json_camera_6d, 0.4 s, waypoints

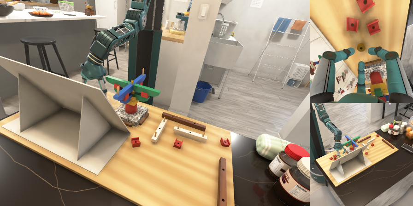R -256 -32 693, -1 86 50, 94 -16 30, 40, tips 0 -28 152, 25 14 152, -25 14 152. Base. Camera 444, 12 -84 -54
{"arm": {"position": [-0.256, -0.032, 0.693], "rotation": [-0.339, -0.475, 0.812, 0.941, -0.165, 0.296], "gripper": 0.040, "thumb": [0.000, -0.028, 0.152], "index": [0.025, 0.014, 0.152], "middle": [-0.025, 0.014, 0.152]}, "base": [0.000, 0.000, 0.000]}

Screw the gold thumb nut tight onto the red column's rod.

{"arm": {"position": [-0.259, -0.011, 0.707], "rotation": [-0.143, -0.494, 0.857, 0.990, -0.069, 0.126], "gripper": 0.041, "thumb": [0.000, -0.029, 0.152], "index": [0.025, 0.014, 0.153], "middle": [-0.025, 0.015, 0.153]}, "base": [0.000, 0.000, 0.001]}
